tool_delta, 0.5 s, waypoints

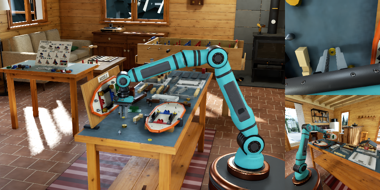R -111 712 1964, 0 100 0, -97 0 25, 18. Base. Camera 735, 0 28 96, 100 0 0

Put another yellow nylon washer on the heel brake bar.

R522456425500500464494 B500499500
